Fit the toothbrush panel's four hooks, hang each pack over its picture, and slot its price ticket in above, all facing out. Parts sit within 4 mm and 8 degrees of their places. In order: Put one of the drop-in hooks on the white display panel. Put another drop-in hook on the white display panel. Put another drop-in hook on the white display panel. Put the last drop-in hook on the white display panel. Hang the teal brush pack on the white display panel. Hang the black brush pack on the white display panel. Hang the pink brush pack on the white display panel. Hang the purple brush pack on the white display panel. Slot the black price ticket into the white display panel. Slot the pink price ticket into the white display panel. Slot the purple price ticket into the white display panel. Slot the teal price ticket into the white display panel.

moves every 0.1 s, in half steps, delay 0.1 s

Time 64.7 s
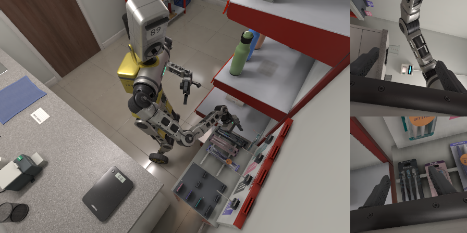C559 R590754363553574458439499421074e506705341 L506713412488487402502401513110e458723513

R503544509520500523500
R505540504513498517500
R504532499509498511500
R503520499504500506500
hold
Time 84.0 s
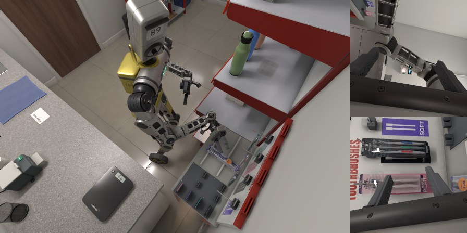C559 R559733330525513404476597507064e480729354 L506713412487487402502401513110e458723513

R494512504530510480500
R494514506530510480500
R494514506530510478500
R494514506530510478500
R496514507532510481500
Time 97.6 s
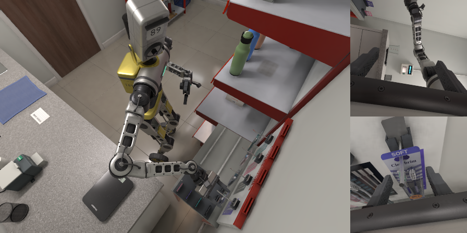C559 R547713267571543445439500421066e441663293 L506713412487487402502401513110e458723513

hold
hold
R484504510
R468510521503500503500
R454532525509500511500
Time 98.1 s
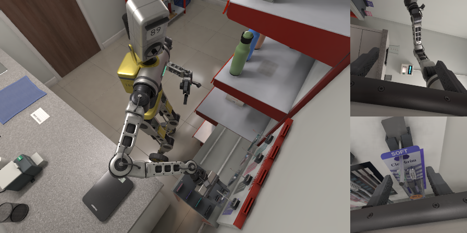C559 R545714269571544445439500421066e438662293 L506713412487487402502401513110e458723513

R450556519515500520500
R456580498519500525500
R468592477522500528500
R477600461524500531500
R483600455524498531500
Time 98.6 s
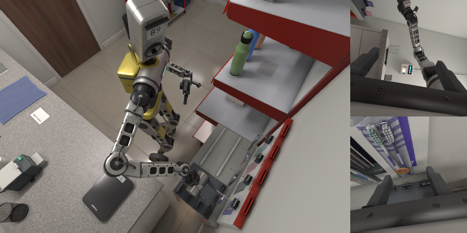C559 R534732268560565454439500421066e439662293 L506713412487487402502401513110e458723513

R489596456520498528500
R493588462518500523500
R499568477511500516500
R502546488506500508500
R501524496
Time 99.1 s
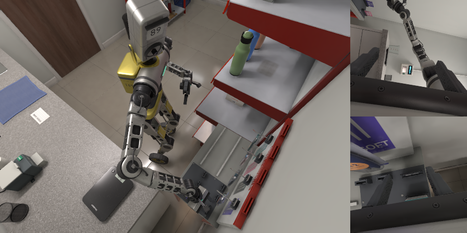C559 R532755259545582466439500420066e451668293 L506713412488487402502401512110e458723513

hold
hold
hold
R501512498e515498499
R503526497e525504500
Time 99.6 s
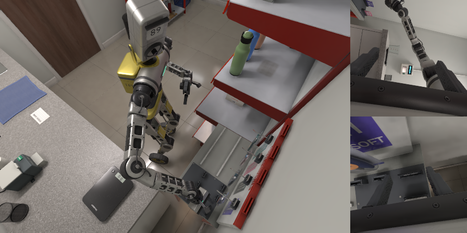C559 R532758259545583466439500421066e452668293 L506713412487487402502401513110e458723513

R508536494e527518502
R506544494499500502500e528522505
R506538494
R508526496
R503514499
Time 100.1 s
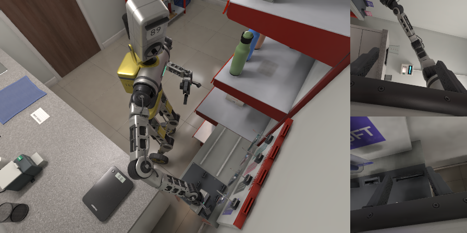C559 R534767257544583466439500421066e459673294 L506713412487487402502401513110e458723513

hold
hold
R500500500500502500485
hold
R500500500
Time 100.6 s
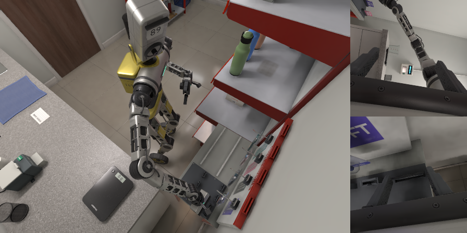C559 R534768257544583465438499421054e460673294 L506713412487487402502401513110e458723513

hold
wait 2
R500482500
R497462503
R484446516
R470438534
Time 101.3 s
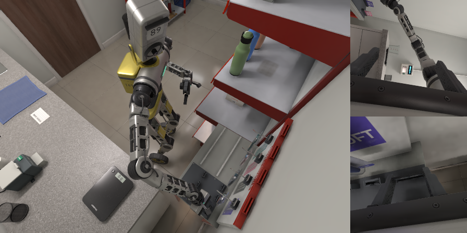C559 R533762258544583465438499421055e455670293 L506713412487487402502401513110e458723513

R455440555
R444446568
R440448573
R445444572
R458432570
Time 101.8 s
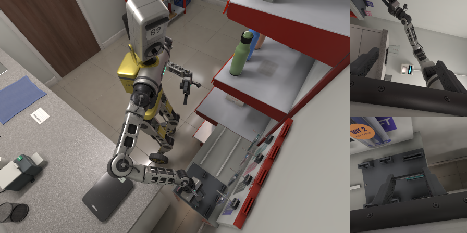C559 R520747274544583465438499421055e434661294 L506713412487487402502401513110e458723513

R473422565502498501500
R492412556e455492515
R509406549
R525404540
R532404531
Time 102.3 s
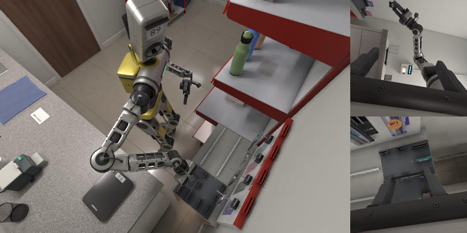C559 R517724289544583466439500421055e424658297 L506713412487487402502401513110e458723513

R543404524
R549404518
R555408512
R559410507
R566414498
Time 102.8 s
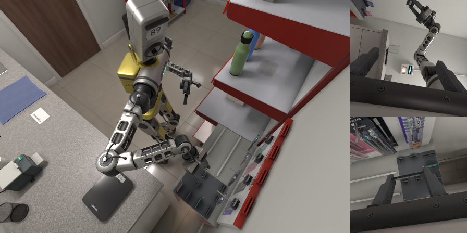C559 R529699294544583466439500421055e438659293 L506713412487487402502401513110e458723513

R571418494
R576424487
R579426484e592484503
R580426482e590476508
R580426482
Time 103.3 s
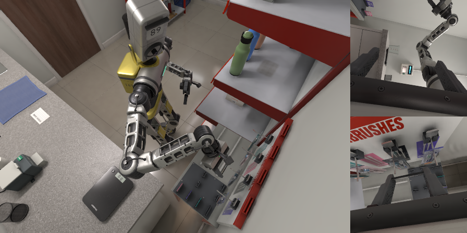C559 R549677292544583467439500421055e462656293 L506713412488487402502401513110e458722512

R578428481
R578430481
R577442477
R572460473
R555486474
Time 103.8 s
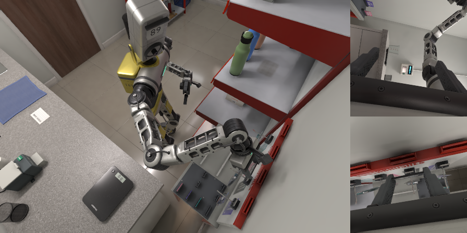C559 R569660286544584467439500421055e484649301 L506713412488487402502401513110e458723513

R535504476
R516508484
R504504493
hold
R500502500
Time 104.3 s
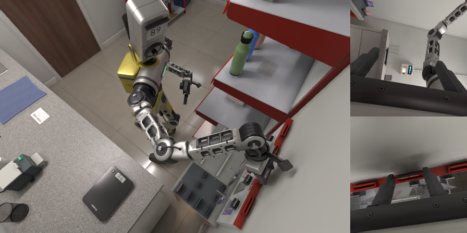C559 R576660283544583466439500421055e488648303 L506713412487487402502401513110e458723513

hold
hold
R500504500
R500508500
R500514500
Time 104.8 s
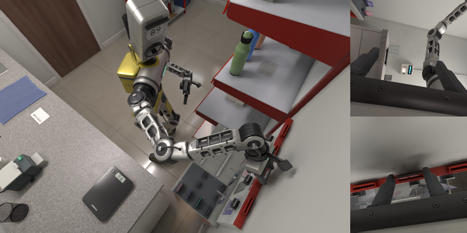C559 R576661283544583466439500421055e488649303 L506713412487487402502401513110e458723513

R500518500
R500520500
R500518500
R500512500
hold
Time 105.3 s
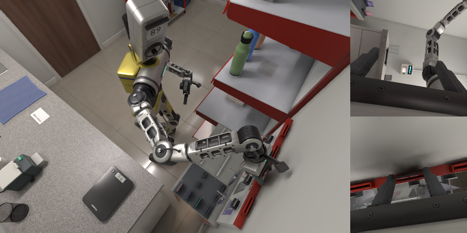C559 R576665283544583466439500421055e487651302 L506713412487487402502401513110e458723513

hold
R500502500500500500510
hold
hold
hold
R500498500
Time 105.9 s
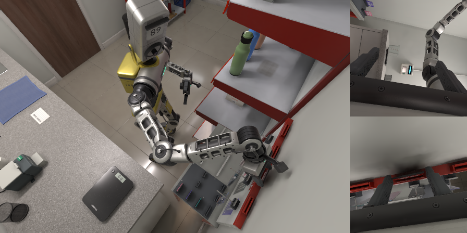C559 R576666283544583466439500421065e487651301 L506713412487487402502401513110e458723513

hold
hold
hold
hold
R489492509
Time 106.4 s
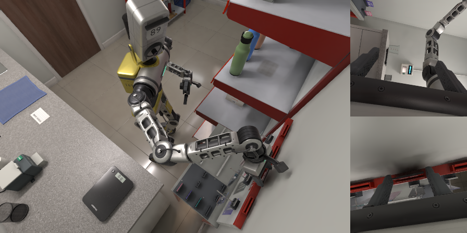C559 R576665283544583466439500421065e487651301 L506713412487487402502401513110e458723513

R472488520500500500503
R449498527500502500500
R434518529
R425546522500504500500e423518471
R424566515500504500500
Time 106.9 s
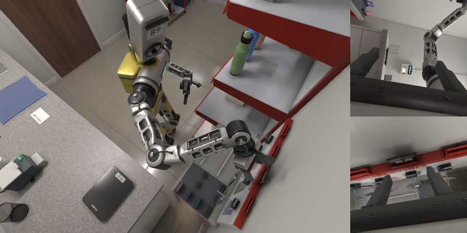C559 R564667288544583465438500421068e474654296 L506713412487487402502401513110e458723513

R423576511500506500500
R425578511
R425578509500504500500
R426578507502506501500
R427580505502506501500
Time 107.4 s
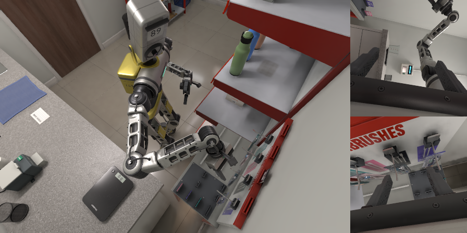C559 R544686291543582462435500424068e452660292 L506713412487487402502401513110e459724513

R427582504500506500500
R430582502
R432584503500504500500
R432584501500506500500
R433584499500506500500
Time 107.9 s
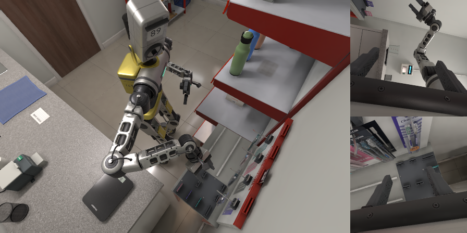C559 R525709292542582460431500428068e432660295 L506713412487487402502401513110e459724513

R434584497500506500500
R434586497500506500500
R434586495500506500500
R434586495500504500500
R436586496500504500500
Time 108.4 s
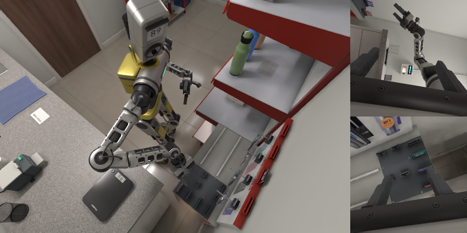C559 R508731291540581458427500432068e422656299 L506713412487487402502401513110e458724513

R436584496500506500500
R445582495
R458576495500504500500
R477560494
R494542494498502499500
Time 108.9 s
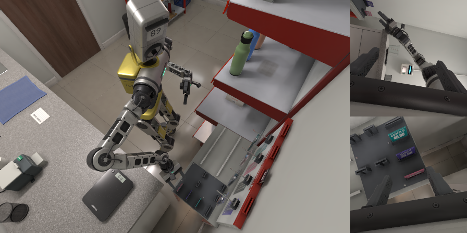C559 R493753290538581456424500434068e425658297 L506713412487487402502401513110e458724513

R501522496
hold
hold
hold
R501510496
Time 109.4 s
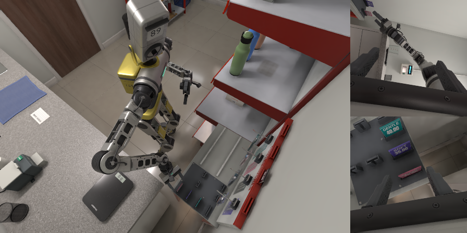C559 R493757289538581455424500435068e427659296 L506713412487487402502401513110e458724513

R504524493502500501500
R506538489
R506542489
R506538494500502500500
R506528496
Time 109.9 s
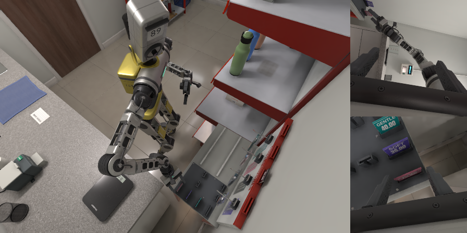C559 R495766287538581456424500435068e434663294 L506713412487487402502401513110e458724513

hold
R500504500
hold
R500500500500500500484
hold
hold
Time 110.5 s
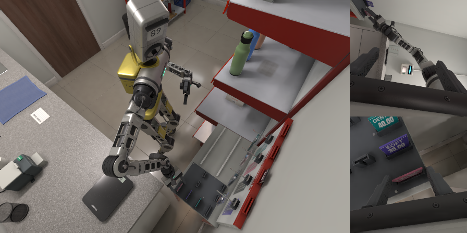C559 R495767287538581455424500436053e436664294 L506713412487487402502401513110e458724513

hold
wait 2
R500482500500500500497
R502462501
R513440504
R529426509
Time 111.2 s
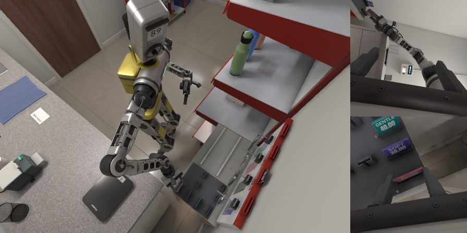C559 R495762287538581455423500436054e431661295 L506713412487487402502401513110e458724513

R547420517
R558418523
R565418526
R565418526
R567418526
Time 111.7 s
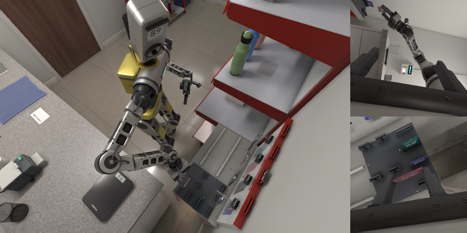C559 R509740292537581455423500436053e431660295 L506713412487487402502401513110e458724513

R568420524
R568420524
R568420524498498499500
R568420524e564504490
R568420522e572496492
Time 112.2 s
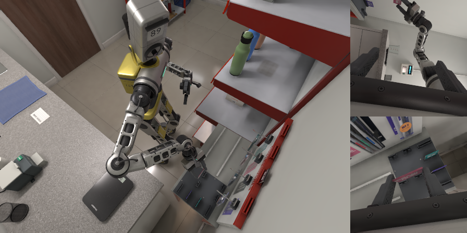C559 R527719299538581455424500435053e444663293 L506713412488487402502401513110e458723513

R568420522e579492496
R568422522e580490501
R571422521e582486506 Le500500500
R573422520e582482512
R574424518
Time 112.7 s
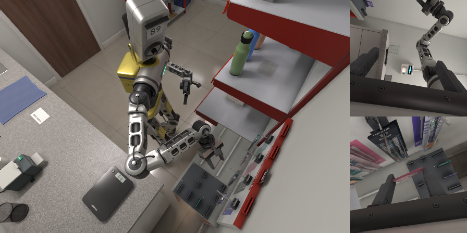C559 R546698305538581456424500435053e465659293 L506713412488487402502401513110e458722512

R575424514
R576424512
R577426510
R579426509
R580428507
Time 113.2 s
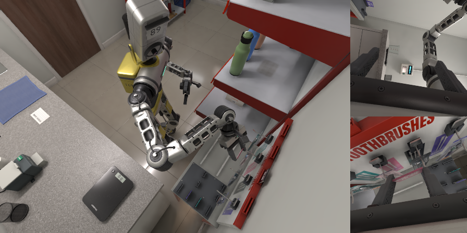C559 R566677309538581456424500435053e487652301 L506713412488487402502401513110e458722512

R580428507
R580430505
R578442498e557460559
R573460490
R556484483
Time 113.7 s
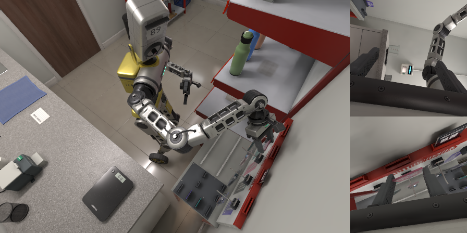C559 R587660310538582456424500435053e504642316 L506713412488487402502401513110e458723512

R538504481
R518508485
hold
R501500498
hold
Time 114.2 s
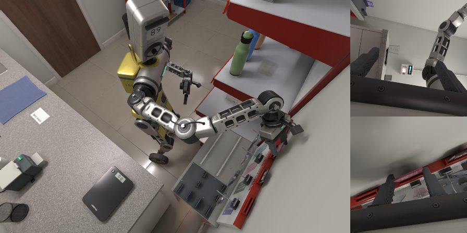C559 R594660307538581456424500435053e507642320 L506713412487487402502401513110e458723512

R500502500
R500506500
R502512501500502500500
R502516501
R499518502
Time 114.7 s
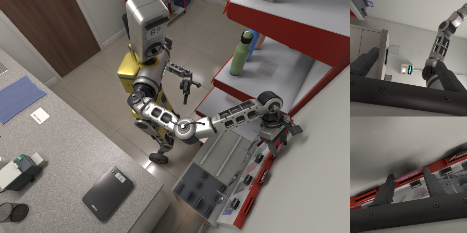C559 R594662307538581455424500436053e507643320 L506713412487487402502401513110e458723513

R498520499
R500520500
R502512501
hold
hold
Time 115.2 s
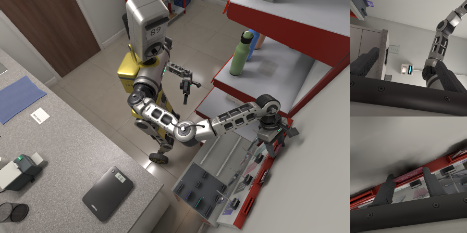C559 R594665307538581455423500436053e506645318 L506713412487487402502401513110e458723513

R500502500500500500511
hold
hold
R500500500
hold
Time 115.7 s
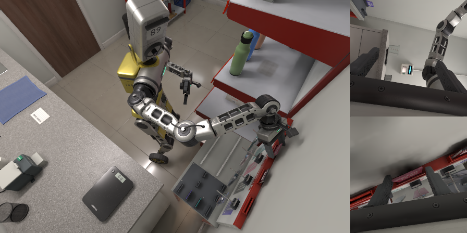C559 R594666307538581455423500436064e506645318 L506713412487487402502401513110e458723513

hold
R486492510
R468486519500500500503
R445498520
R427520512
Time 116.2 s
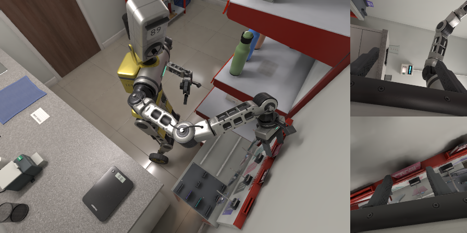C559 R590664309538581455424500436067e502645314 L506713412487487402502401513110e458723513

R417548498501498503500
R414566487e423532439
R416576481501498503500
R416578479
R417578477502498501500
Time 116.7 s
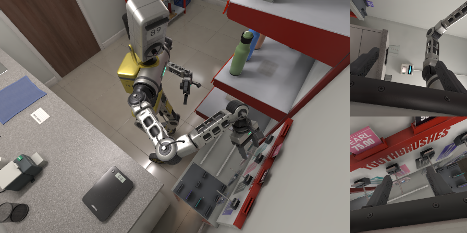C559 R568679308538581456425500434067e483654299 L506713412487487402502401513110e458723513

R419578478502498501500
R420578476501498503500
R423578473501498503500
R425580471
R428580470502498501500
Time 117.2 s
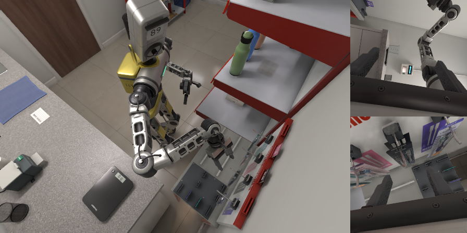C559 R546699301539582457426500433067e459661292 L506713412487487402502401513110e458723513

R428582468
R428582468
R430584469501498503500
R433584467
R434584464500498500500
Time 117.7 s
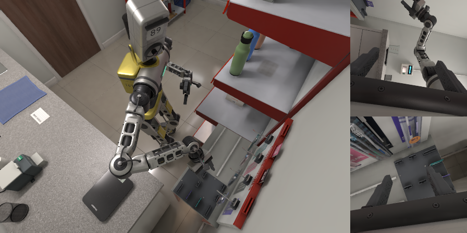C559 R527722293539582458427500432067e438661293 L506713412487487402502401513110e458723513

R434586464500498500500
R437586462502498501500
R440586464
R446582465500498500500
R455578471
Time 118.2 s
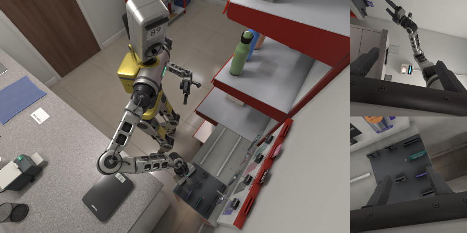C559 R511744283539583460428500431067e430659295 L506713412487487402502401513110e458723513

R475562481
R493546489501498503500
R501524496
R501508498500500500500
hold
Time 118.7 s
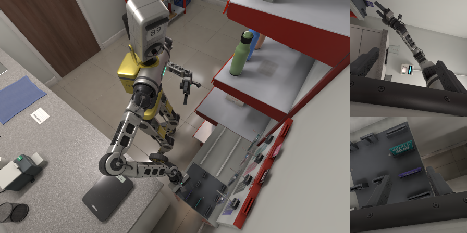C559 R506757279539583460429500430067e433661294 L506713412487487402502401513110e458723513

hold
R503510497
R506524496
R506536494
R507542492499502502500
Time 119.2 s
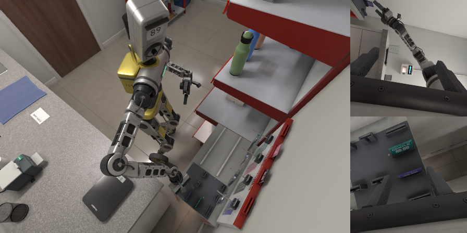C559 R507760278539583460429500430067e437663294 L506713412487487402502401513110e458723513

R506538494
R506528496
R501514498
hold
hold
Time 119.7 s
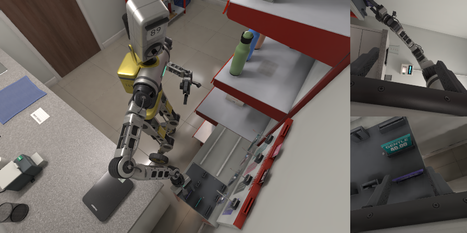C559 R508768277538583460428499430067e441666293 L506713412487487402502401513110e458723513

R502500501500500500484
hold
hold
hold
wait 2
R500480500500500500497
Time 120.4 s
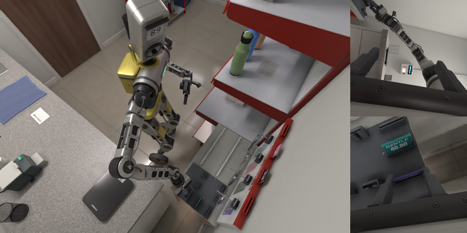C559 R508768277538583460428499430054e441666293 L506713412487487402502401513110e458723513

R501456498
R504430499
R511412499
R519398500
R523392499
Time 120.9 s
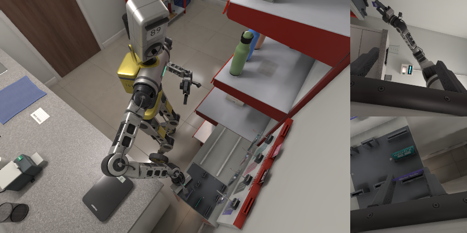C559 R510751277538583460428499430054e432659295 L506713412487487402502401513110e458723513

R525390500
R528388499
R530390499
R532390498e496504501
R535392497
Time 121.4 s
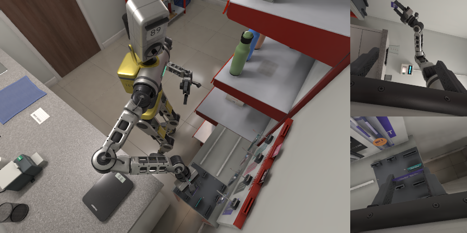C559 R517722277538583460428499430054e427656297 L506713412487487402502401513110e458723513

R535392495501500498500
R539394492
R544394489
R549398485
R556402478498500499500
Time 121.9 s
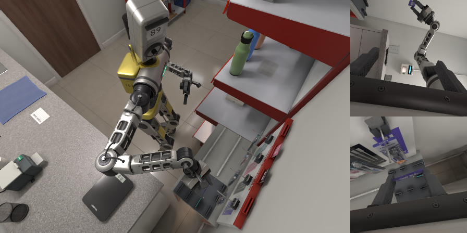C559 R527693275539583461429500430054e437659294 L506713412488487402502401513110e458723513

R559406473
R562410470
R566412467e601488501 Le498500499
R566416465e598476509
R567426463
